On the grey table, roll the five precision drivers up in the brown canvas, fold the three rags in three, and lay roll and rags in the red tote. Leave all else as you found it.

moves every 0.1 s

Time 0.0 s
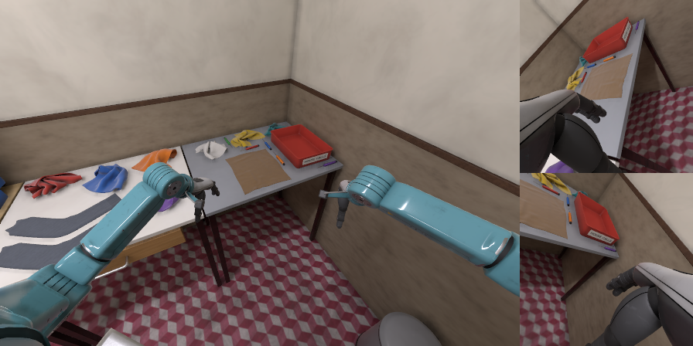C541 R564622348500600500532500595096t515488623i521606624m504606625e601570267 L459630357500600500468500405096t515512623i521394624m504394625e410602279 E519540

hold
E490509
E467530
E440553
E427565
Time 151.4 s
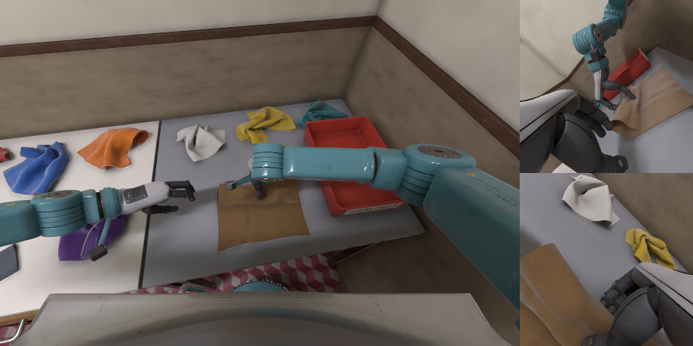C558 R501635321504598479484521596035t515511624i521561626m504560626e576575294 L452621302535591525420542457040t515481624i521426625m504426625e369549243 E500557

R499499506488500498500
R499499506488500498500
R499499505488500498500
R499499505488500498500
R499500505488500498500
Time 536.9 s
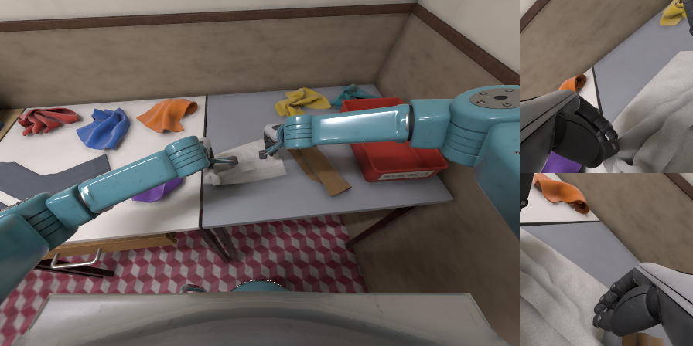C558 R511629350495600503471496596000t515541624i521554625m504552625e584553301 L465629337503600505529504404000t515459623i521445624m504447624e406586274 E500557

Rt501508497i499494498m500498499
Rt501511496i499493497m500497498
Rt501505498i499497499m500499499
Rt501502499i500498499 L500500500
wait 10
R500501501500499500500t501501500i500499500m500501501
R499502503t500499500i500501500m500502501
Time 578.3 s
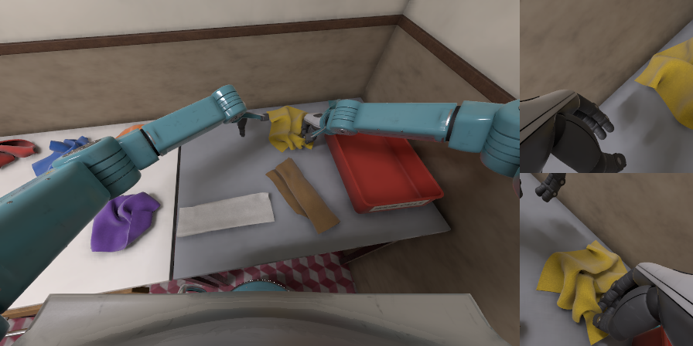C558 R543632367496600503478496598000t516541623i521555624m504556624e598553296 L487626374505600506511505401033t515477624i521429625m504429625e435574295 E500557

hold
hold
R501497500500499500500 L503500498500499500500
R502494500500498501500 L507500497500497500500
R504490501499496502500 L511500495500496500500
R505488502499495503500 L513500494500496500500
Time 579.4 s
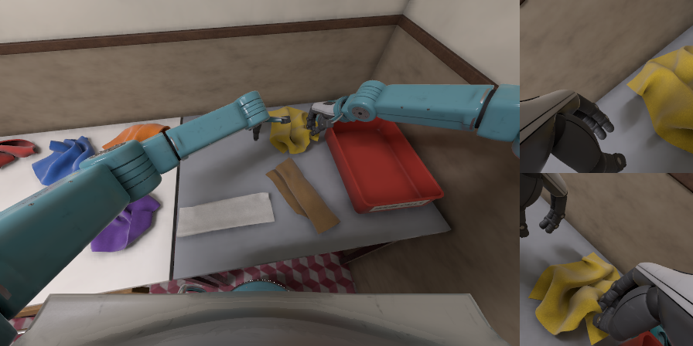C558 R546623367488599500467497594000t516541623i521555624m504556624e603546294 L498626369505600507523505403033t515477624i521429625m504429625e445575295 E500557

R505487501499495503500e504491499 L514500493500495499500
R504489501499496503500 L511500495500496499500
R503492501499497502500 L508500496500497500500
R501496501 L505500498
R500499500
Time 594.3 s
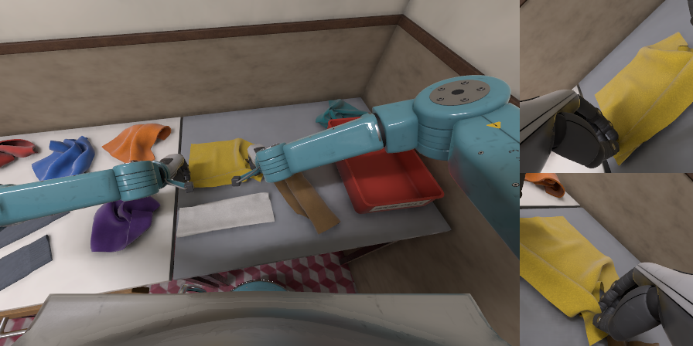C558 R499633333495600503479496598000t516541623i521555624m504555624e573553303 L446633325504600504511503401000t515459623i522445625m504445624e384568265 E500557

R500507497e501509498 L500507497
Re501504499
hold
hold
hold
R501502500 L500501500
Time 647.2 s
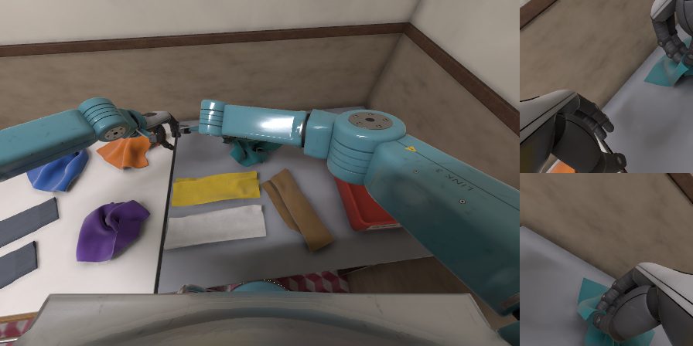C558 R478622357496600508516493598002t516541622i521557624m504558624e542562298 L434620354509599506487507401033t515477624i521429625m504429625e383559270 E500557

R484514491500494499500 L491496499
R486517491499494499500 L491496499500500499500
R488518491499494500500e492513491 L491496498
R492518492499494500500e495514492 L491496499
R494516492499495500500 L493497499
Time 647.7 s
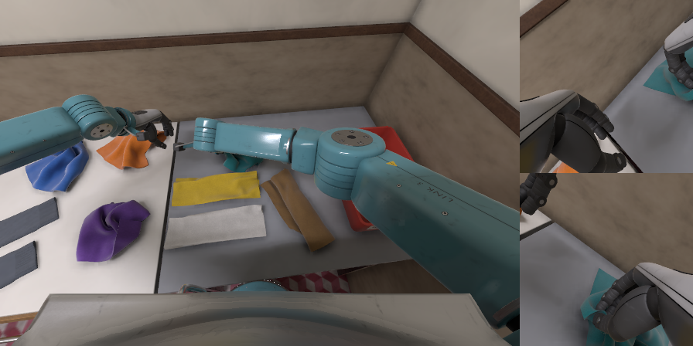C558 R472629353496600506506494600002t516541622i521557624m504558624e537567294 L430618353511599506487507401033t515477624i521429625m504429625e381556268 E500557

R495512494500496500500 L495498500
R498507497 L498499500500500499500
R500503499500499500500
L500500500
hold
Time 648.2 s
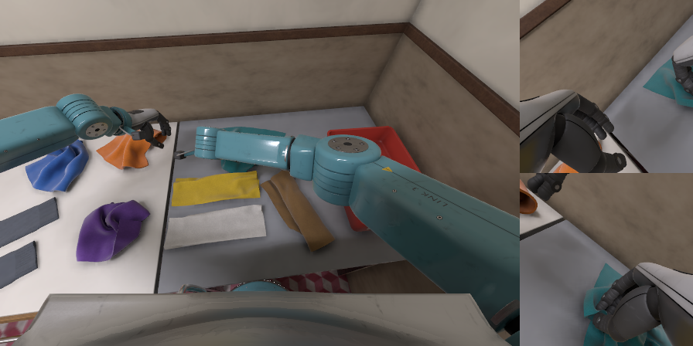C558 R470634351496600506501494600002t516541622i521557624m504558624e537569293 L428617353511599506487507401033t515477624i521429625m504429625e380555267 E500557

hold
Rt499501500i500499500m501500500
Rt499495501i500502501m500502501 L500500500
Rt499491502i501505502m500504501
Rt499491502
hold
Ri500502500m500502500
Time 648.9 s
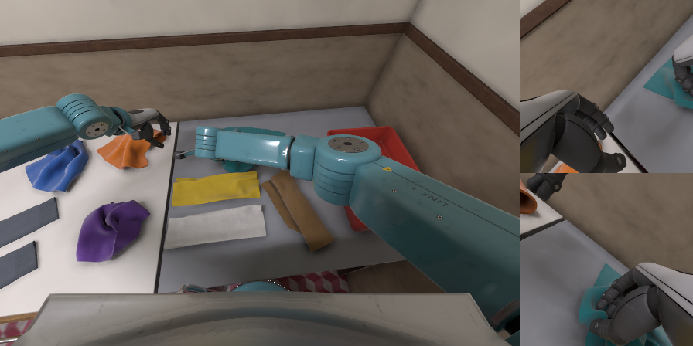C558 R470634351496600506501494600015t515532624i521561626m504562625e537569293 L428617353511599506487507401033t515477624i521429625m504429625e380555267 E500557

Rt500497500i500504500m500503500
R500499500t500499500i500501500m500501500
R500497500t500495500i500505500m500505500
R500494500t500498500i500501500m500501500
R499491500t500495500i500505500m500505500
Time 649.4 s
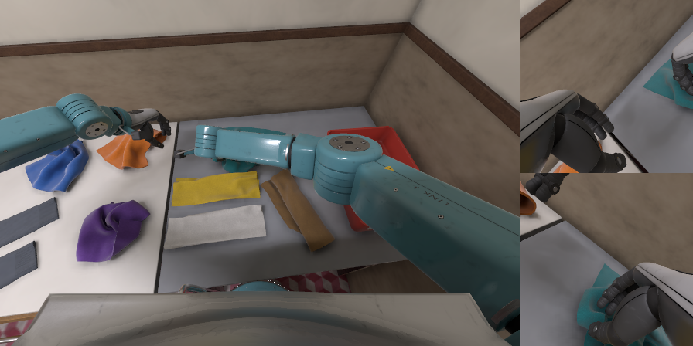C558 R470633351496600506501494600023t515528625i521566626m504566625e537569294 L428617353511599506487507401033t515477624i521429625m504429625e380555267 E500557

R500487500
R501483500
R503481501
R508485503500501499500
R513490505500503500500 L501500501i500501500
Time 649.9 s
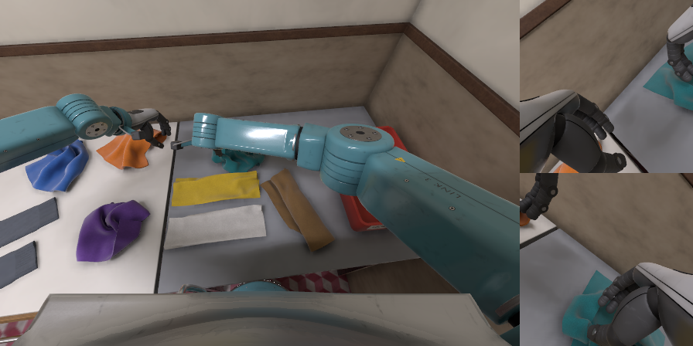C558 R472625352497600506502494600029t515525625i521569626m504569625e540566296 L428617353511599506487507401033t515477624i521429625m504429625e380555267 E500557

R519492507499504500500 L505500504500500501500
R525492509499505500500 L511500509500499501500t500498500m500501500
R530492511500506500500e522494508 L517500515500497502500t500496500i500501500
R532493512500507500500 L522501518500496502500t500498500
R533496513500507500500 L526502520500496502500t500498500i500501500
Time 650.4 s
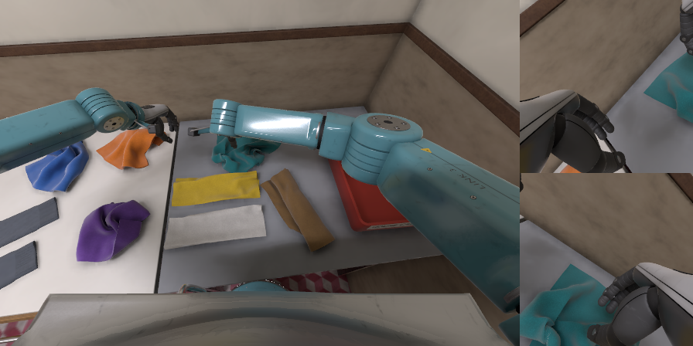C558 R485620357497600506512495599029t515525625i521569626m504569625e551564300 L435617359509599506490507401029t515474624i521430625m504430625e385558274 E500557

R533499513500506500500 L528504520500495502500t500495499i500504500m500502500
R534502513500506500500 L529505519501495502500t500498500i500503500m500503500
R534505512499507500500 L530506518501495502500t500497500i500501500m500501500
R533508513499507500500e517500501 L530508516500494502500t500501500i500501500m500501500
R532511513499506500500 L529511514500494501500t500499500i500501500
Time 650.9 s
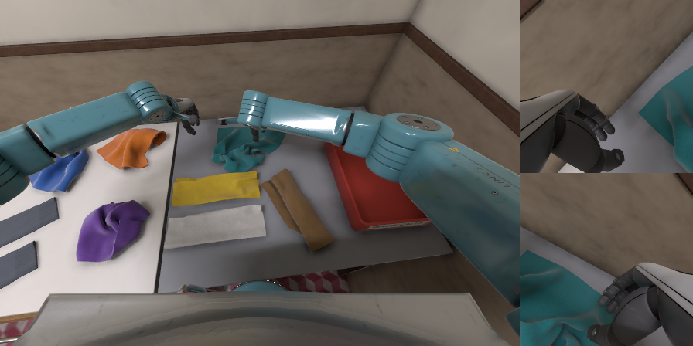C558 R503622363497600505524495597029t515525625i521569626m504569625e562564301 L450620369505600507499507400024t515471624i521433625m504432625e400563286 E500557

R531512512499506500500 L526514512500494501500t500495498i500504499m500502499
R527513510499505500500 L524516509499494500500t500501500i501500500m500501500e528507513
R522511509500504500500 L520515507499495500500t500497500i500502500m500501500
R517510507500503500500 L514512505500497500500t501495499i500503499m500502499
R509507504 L508508502500498500500t501491498i499505499m500503499
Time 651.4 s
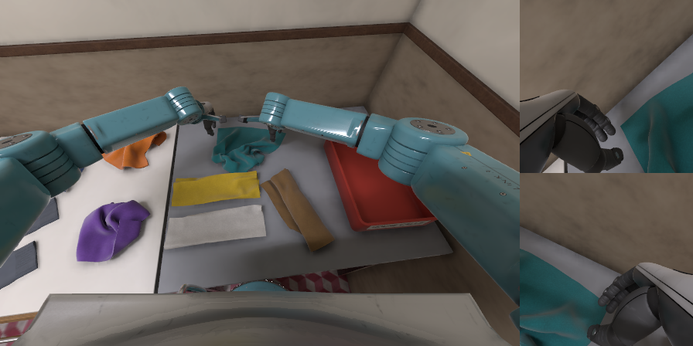C558 R516628369497600504532497595029t515525625i521569626m504569625e567566300 L461628374504600506508505400019t515468624i521436625m504434625e414567292 E500557

R503502501 Lt500503501i500498501m500500501
Lm500499501
hold
Li500499500
R500501501500499500500 L502501503500501500500
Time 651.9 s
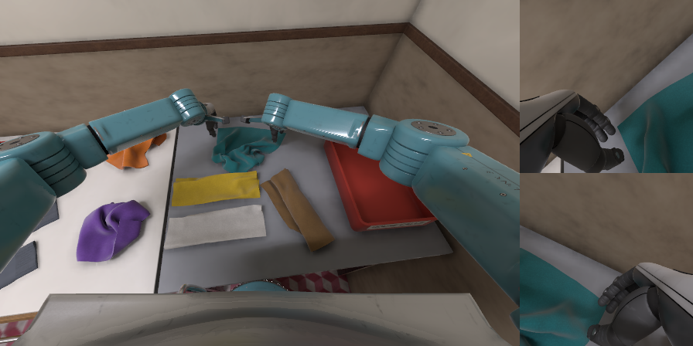C558 R517629369498600504532497595029t515525625i521569626m504569625e568567300 L462629374504600506509505401022t515471624i521434626m504434625e415568293 E500557

R500502503500497500500 L504501505499502501500t500501500
R500503505500496500500 L506502507
R501504505500495500500 L507504508499502500500
R500506505500494500500 L508506508498503500500
R501508505499495500500 L507507508
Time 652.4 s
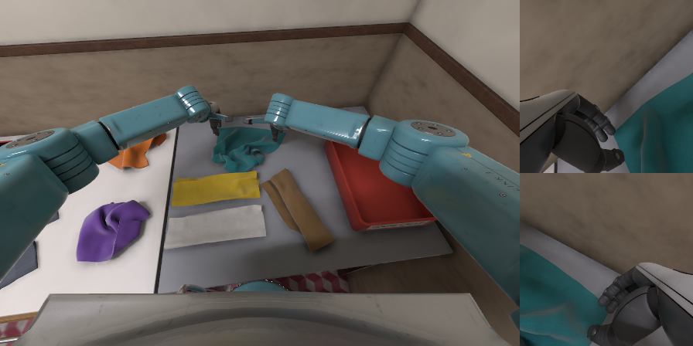C558 R517631371497600504525497597029t515525625i521569626m504569625e568567300 L465630378504600503506503400022t515472624i521435625m504434625e420568295 E500557

R500508504499496500500 L506508507499501500500
R500509503500497500500 L504510505499501500500
R500509502 L503510503
R500510501 L502510502
R500509501 L502508501
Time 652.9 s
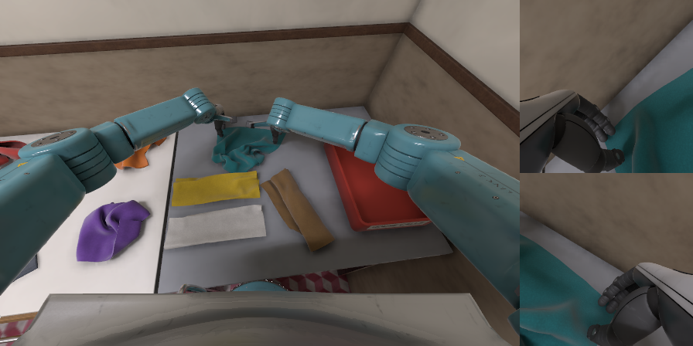C558 R517635373497600503520497598029t515525625i521569626m504569625e566569299 L467635380503600502504501400022t515472624i521435625m504434625e426569296 E500557

R500507501 L501507500
R500503501500499500500 L499504501500501500500
R501503501500497500500 L498502502500503500500
R501503502500495500500 L497502503500504500500
R501502503500494500500 L496502503500504500500
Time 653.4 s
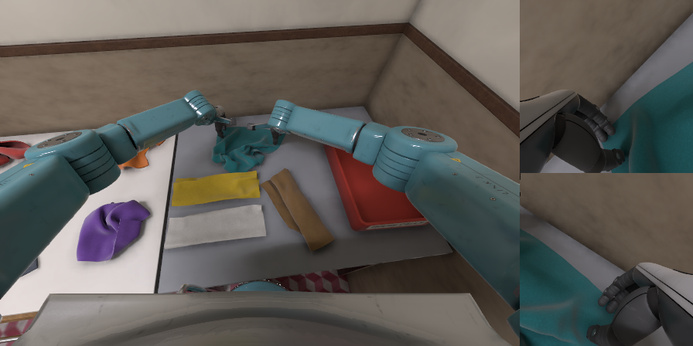C558 R517637374497600503516498599030t515524625i521569626m504569625e566569299 L467637381504600502500501400022t516472624i521435625m504434625e427570296 E500557

R502502504500493500500 L495502503500505500500
R502502505501492500500 L495502503500506500500
R503502505501492500500 L494502503500507500500
R502503505500491500500 L494502504500507500500
R502503505500491500500e503496502 L494502504500506500500t499501500
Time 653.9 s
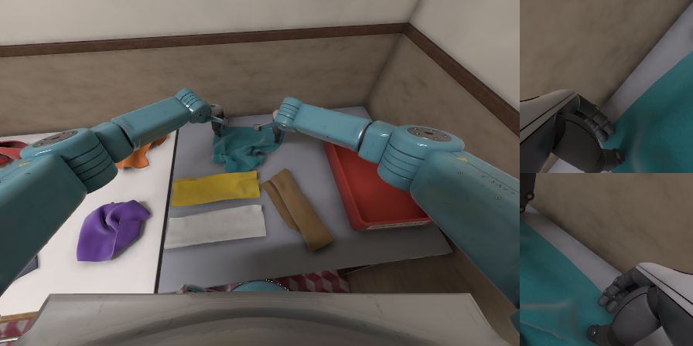C558 R517637376496600503502497600030t515524625i521569626m504569625e568569299 L465637382504600501489501401022t516472624i521435625m504434625e427569296 E500557

R502503504500491500500 L495502504500506500500
R502503504500492500500 L495502503500506500500
R503503504500493500500 L496501503500506500500
R503503504500495499500t499501499 L496501503501504500500t499500500
R502502503500496499500t499500499i500501500m500501500 L497501502500503500500t499501500i500499500
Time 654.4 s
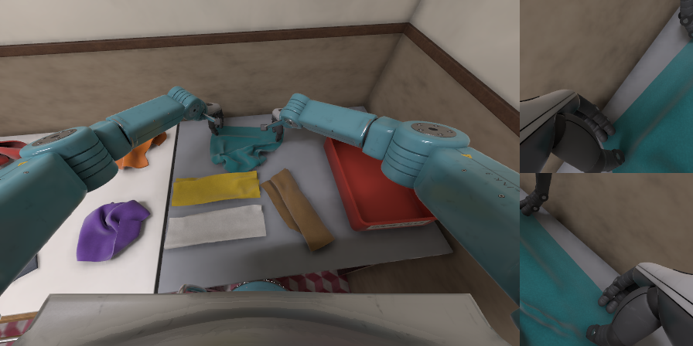C558 R518637377496600502489498599030t516524625i521569626m504569625e569567300 L463637384504600501480502402023t515472624i521435625m504434625e427569297 E500557

R501499501 L498498501t499501500
R501495501501499500500t499498500i500502500m500502500 L499495500500501500500t499503500i500497500m500498500
R501490500 L500491500i500498500
R500488499t500497501i500503500m500502500 L500489499t500502500i500498500m500498500
R500488496500502500500t500497501m500503500 L499488497500498500500t501504500i500496500m500495500e489492500
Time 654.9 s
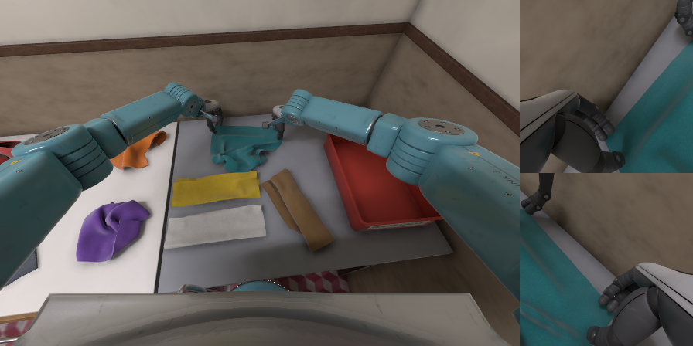C558 R518633378496600503486497599034t515523624i521571626m504571625e571566300 L463634384504600501478502403028t514475624i521432625m504432625e425567296 E500557

R500490493500504500500m500502500 L498489493500496500500t501502500i500498500m500498500
R499492490500506501500t500497500i500503500m500503500 L497491489501495500500t500506500i500494500m500494500
R499494488500507501500t500499500i500501500m500501500 L496494486501494499500t500502500i500498500m500498500
R499496489500507500500t500497500i500503500m500503500 L496497486500494499500t500505500i500495500m500494500
R499498491500506500500 L497498489500495500500
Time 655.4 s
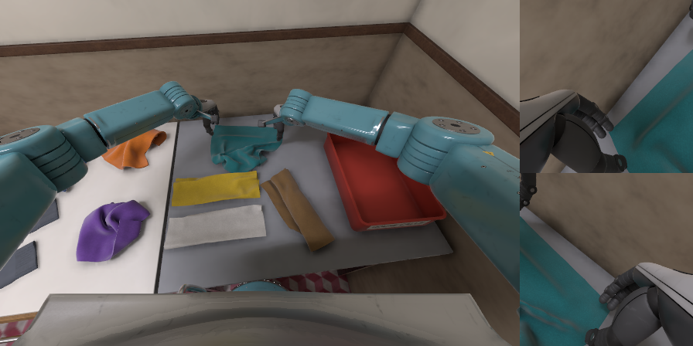C558 R518629373496600503496496600041t515519625i522575626m504575625e575565299 L461629378505600503487503401038t515479624i521427625m504427625e415566294 E500557

R500500494 L498499494500497500500i500497500m500497500
hold
Lt500501500
L500500500500500500500
R499500500
hold
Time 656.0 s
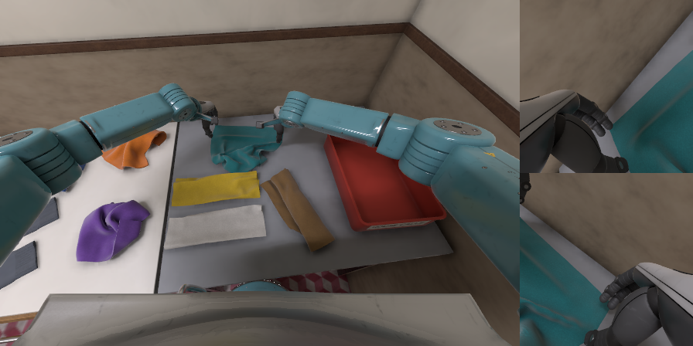C558 R518629371496600503499497600044t514517625i522576626m504577625e576565299 L461629376505600503490503401044t515482624i521424625m504424625e414566293 E500557

hold
R499502499500501500500 L502501498500499500500
R497504498500502500500 L504503495
R496506497500503500500 L506505493500499500500
R496508497500503500500t501500500m500499500 L507507492500498500500
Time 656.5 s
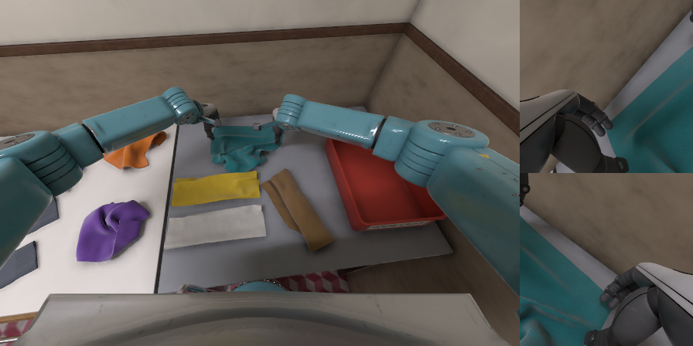C558 R517631370496600503502497600044t515517625i522576626m504577625e575566299 L462630375505600503491503400044t515482624i521424625m504424625e414567292 E500557

R496510497500503500500 L508509492
R497511498 L507510493500499500500
R498511499 L505511495
R498510499e496501500 L503511497
R499507500 L501510499
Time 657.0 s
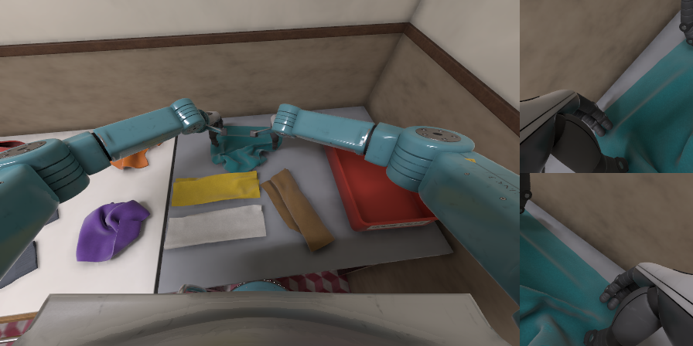C558 R515636369496600504504497600044t515517625i522576626m504576625e572569298 L465636371504600503493503400044t515482624i521424625m504424625e415570291 E500557

R500505500 L500508499
hold
Rt500501500 L500503500
Lt501500500
Rt500502500i500497500m500499500 Lt501498500i500502500
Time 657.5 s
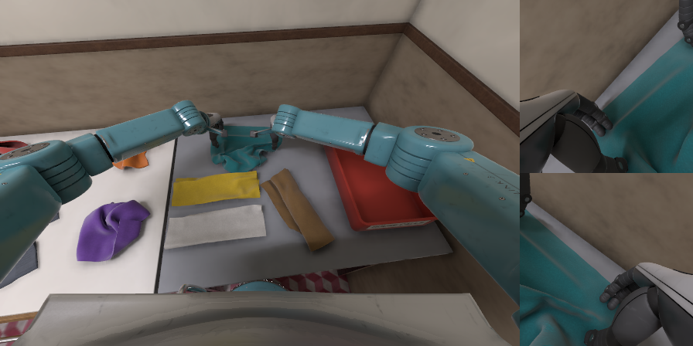C558 R515637369496600503504497600043t515518624i522576626m504576625e571569299 L465637372505600503493503400044t514482624i521424625m504424625e416571292 E500557

Rt500507499i499495499m500498499 Lt501494500i500504500m500502500
Rt500502500i500498500m500499500 Lt501499500i500501500m500501500
Rt500506499i500497499m500498500 Lt501495500i500503500m500502500
Rt500498500i500502500m500500501 Lt501491499i500506499m500504500
Ri500501500 Lt501493499i500505499m500503499
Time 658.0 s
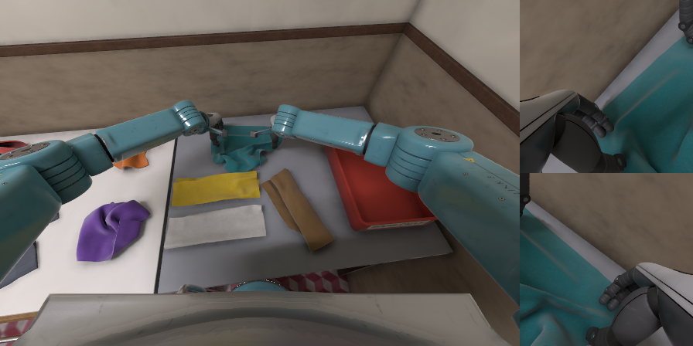C558 R515637369496600503504497600037t515521624i521573625m504574625e571569299 L465637372505600503493503400032t515476624i521430625m504427625e416571292 E500557

Rt500500501i500499500m500499500 Lt501491499i500506499m500504499
Rt500504500i500496500 Lt500496500i500503500
Rt501509499i500493499m500497499 Lt500499500i500501500m500502500
Rt500499500i500501500m500499500
Rt500500501i500501500 Lt500502500
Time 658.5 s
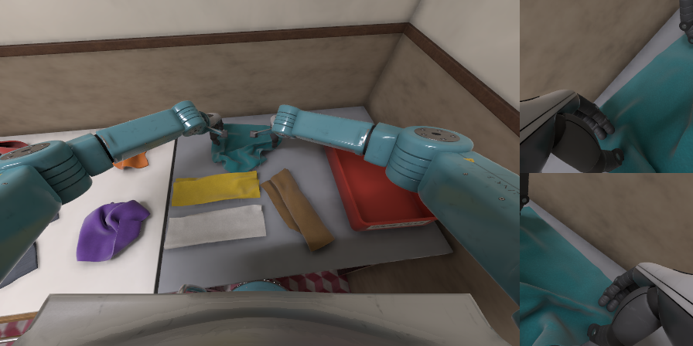C558 R515637369496600503504497600030t516525624i521570625m504572625e571569299 L465637372505600503493503400025t516471623i521433625m504430624e416571291 E500557

Rt499496501m500499500 Lt500504501i500498501m500500501
Rt499498500m500499500 Lt499505501
Rt500503500i500497500m500498500 Lt499505502m500501501
Rt500507498i500495499m500497499 Lt500503501i500501500m500499500
Rt499501500i500497500m500496500 Lt500497500i500504499m500501500
Rt500501500i499500500m500499500 Lt501492498i500507498m500503499
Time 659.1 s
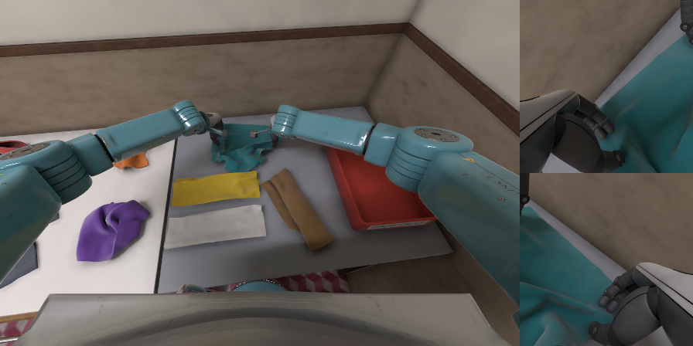C558 R515637369496600503504497600025t516529623i521567625m504570625e571569299 L465637372505600503493504400028t515473624i521432625m504430625e416571292 E500557

Rt500502500i500499500m500499500 Lt501491498m500504499
Rt500507499i500496499m500498499
Ri500495499 Lt500498500i500501500
Rm500497499 Lt500499500i500501500m500501500
Rt500503500i500497500 Lt500498500i500502500m500502500
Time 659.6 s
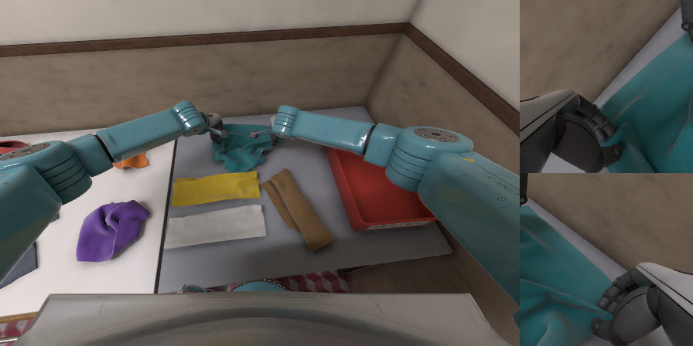C558 R515637369496600504504497600015t516535622i521563624m504566624e571569298 L465637371504600503493503400014t516465622i521438624m504434624e416571291 E500557

Rt500502500m500498500 Lt500497499i500503500
Rt500502500i500498500 Lt500497499m500502500
Rt500502500i500498500m500497501 Lt500497500i500502500m500502500
Rt500502499m500497500 Li500502500
Rt500502500i500498500
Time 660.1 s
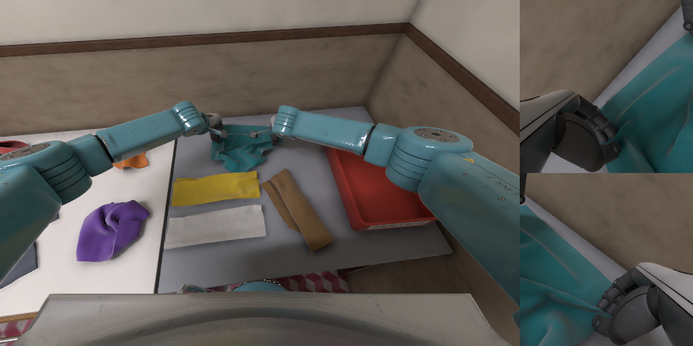C558 R515637369496600504504497600009t516538622i521560624m504563624e571569298 L465637371504600503493503400007t516461622i521441624m504437624e415571291 E500557

R500502500t500503500i500497500m500498500 Lt500498499i500502499m500502500
Rt500502500 Lt500497499i500502499m500502500
Rt500502499m500498500 Li500502500m500502500
Rt500502499i500498499m500498500
hold
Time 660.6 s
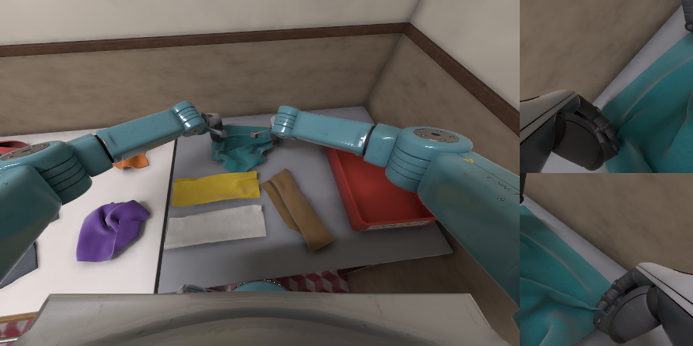C558 R515637369496600504504496600002t516541621i521557624m504560624e571569298 L465637371504600503493503400003t516459622i521444624m504439624e415571291 E500557

R500501500 Li500502500m500501500
Rt500501500 Lt500498500
Lm500501500
Li500502499m500501500
Lt500498499m500501500
R500499500t500502500 L500499500t500497499m500501500
R500496500m500499500 L500496500
R500493501i500498500 L500493500
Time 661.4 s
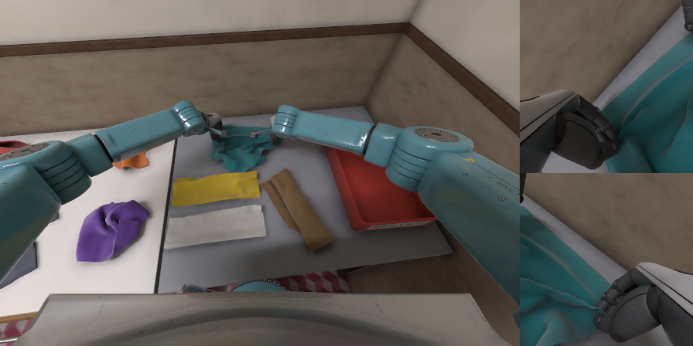C558 R515637369496600504504497600002t516542622i521557623m504559624e571569298 L465637371504600503493503400001t517458622i521444624m504441624e415571291 E500557

R500491500 L500491500
R500491500m500499500 L500490500
R500491500t500502499i500497499 L500490501
R500492500t500503499m500499500 L500492501e498493502
R500494500 L500494500
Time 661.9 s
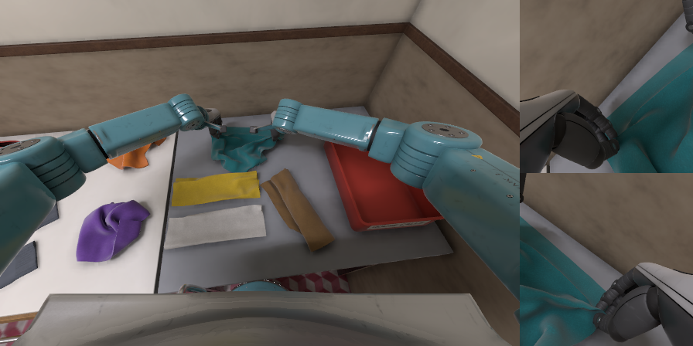C558 R515632369496600504504497600001t516541622i521557624m504558624e573567299 L465632371505600503493503400000t516458622i521444624m504441624e414569292 E500557

Rm500499500
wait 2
Rm500499500
R500499500 L500499500
R500496501 L500497500
R500493501 L500494500500499500500
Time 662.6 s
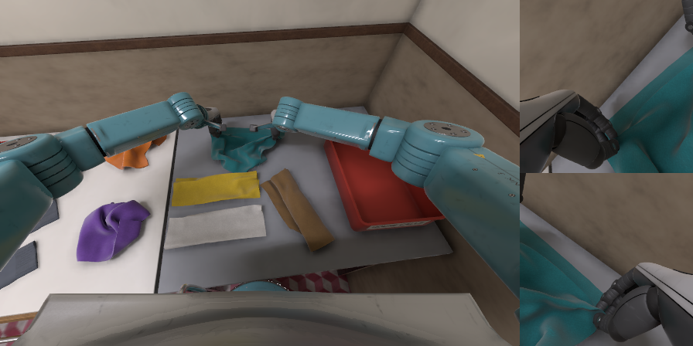C558 R515631369496600504504497600001t516541622i521556624m504558624e573566299 L465631371505600503493503400000t516458622i521444624m504441624e413568292 E500557

R500490501500499500500 L500490500
R500488501500498500500 L500487500
R499486502500498500500 L499486500
R499485503500498500500 L499485500500499500500
R499483503500498500500 L500484500
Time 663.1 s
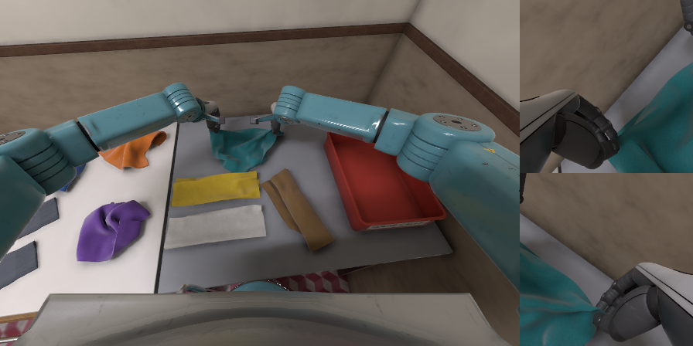C558 R515624371496600504502496600001t516541622i521556624m504558624e575563300 L465624371504600503494504400000t516458622i521444624m504441624e412565292 E500557

R500483502500498500500 L499483500500499500500
R500484502500498500500 L499483500500499500500
R500484503500498500500 L499484500
R499484503500498500500e502488504 L500484500500499500500
R499483504500498500500 L499484500500498500500
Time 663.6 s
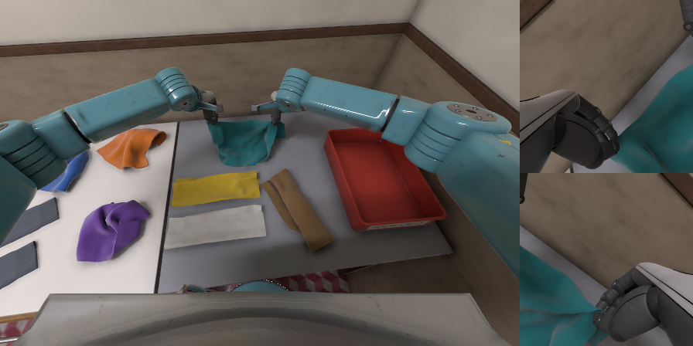C558 R515615372496600504498496600001t516541622i521556624m504558624e576559301 L464615371504600504496504400000t516458622i521444624m504441624e410562293 E500557

R499483504500498500500 L499484500
R499483504499498500500 L499484501499498500500e498489502
R499484503499498500500 L499483501
R499484504500498500500 L499484500500498500500i499503499
R499484504 L499484500500498500500
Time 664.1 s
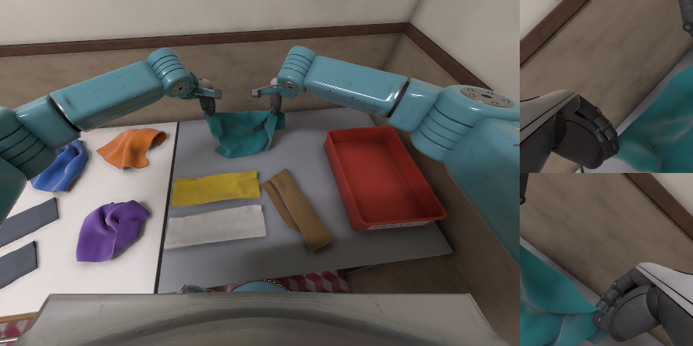C558 R514607374495600503495497600001t516541622i521556624m504558624e576554303 L464607372504600503499503400000t516458622i521444624m504441624e409557294 E500557

R499484504500498500500 L498484501500498500500m500501500
R499484504500498500500 L498483501500498500500
R499484504500498500500 L499484501500498500500
R498484504500498500500 L499484501500497500500
R498483505500498500500 L499484502500497500500
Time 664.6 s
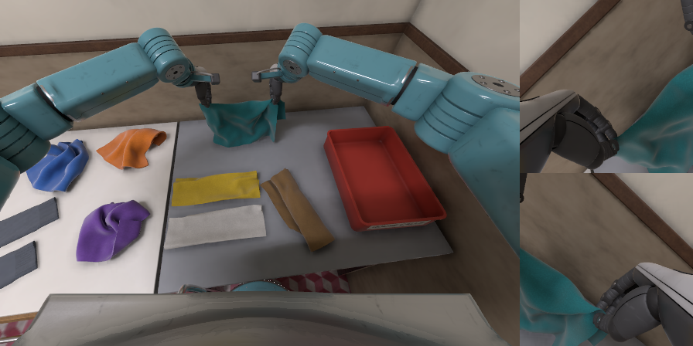C558 R514598376495600503491497600001t516541622i521556624m504558624e575550304 L463598372504600504504503400000t516458622i520444624m504442624e409554295 E500557

R498484505500498500500 L499483502500498500500
R498484505500498500500 L499484501500498500500
R499485505 L499485501500497500500
R499487504500498500500 L499487501
R499490503 L499490501500498500500
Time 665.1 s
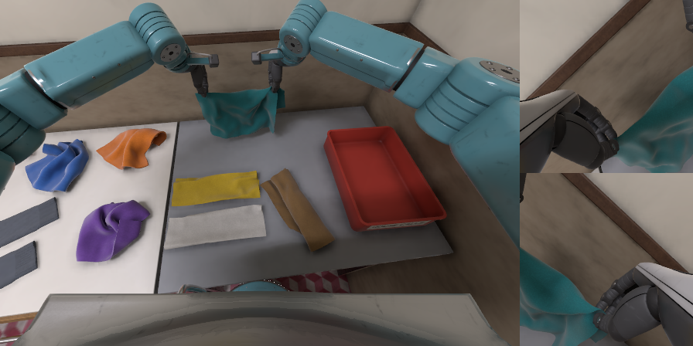C558 R513590378495600503487497599001t516541622i521556624m504558624e574546304 L463590373504600504508503400000t516458622i520444624m504442624e409550296 E500557

R499492503 L499492501
hold
L500498500
R500500500
hold
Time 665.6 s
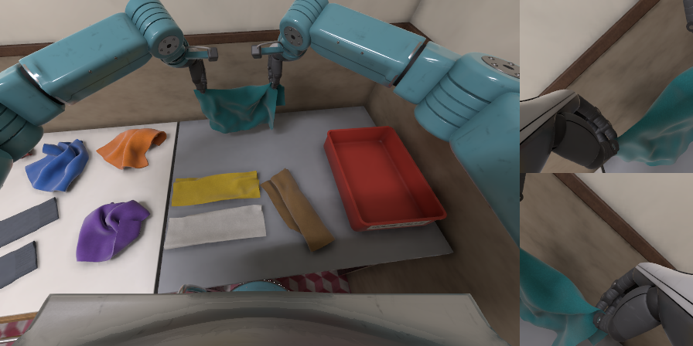C558 R513588379495600503487497599001t516541622i521556624m504558624e573545305 L462587373504600504509504401000t516458622i520444624m504442624e409549296 E500557

hold
hold
hold
hold
hold
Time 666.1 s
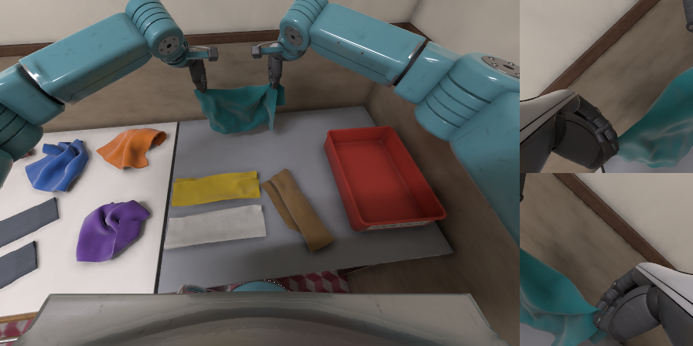C558 R513588379495600503487497599001t516541622i521556624m504558624e573545305 L462587373504600504509504401000t516458622i520444624m504442624e409549296 E500557

hold
hold
hold
hold
hold
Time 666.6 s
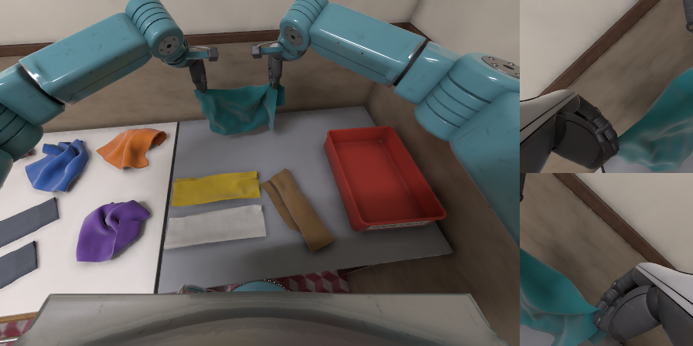C558 R513588379495600503487497599001t516541622i521556624m504558624e573545305 L462587373504600504509504401000t516458622i520444624m504442624e409549296 E500557

hold
hold
hold
hold
hold
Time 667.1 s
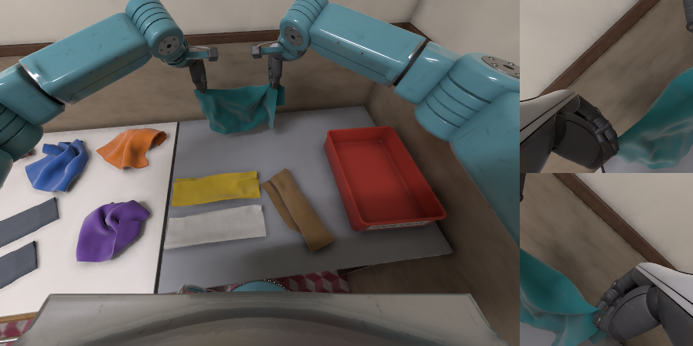C558 R513588379495600503487497599001t516541622i521556624m504558624e573545305 L462587373504600504509504401000t516458622i520444624m504442624e409549296 E500557

hold
hold
hold
hold
hold
